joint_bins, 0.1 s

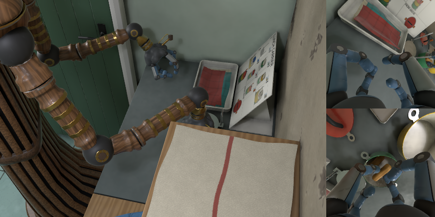R joints 55 27 -71 90 26 -98 -141, 638 -289 864, 0 0 -100, -93 36 0, 19, tips 0 -15 177, 34 0 132, 0 24 180, -34 0 132. L joints -30 -5 27 107 27 -68 138, 651 114 906, 52 -42 -74, 53 -52 67, 27, tips 0 20 172, 34 0 132, 0 -27 179, -34 0 132. Torso joints 540. Base. Camera 323 -1169 2155, 13 65 -75, 96 -27 -6

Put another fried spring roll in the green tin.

128 128 128 126 128 130 128 21 128 128 128 128 128 128 128 128 128 128 128 128 128 128 128 128 128 128 128 35 128 127 128 128 128 128 128 128 128 128 128 128 128 128 128 128
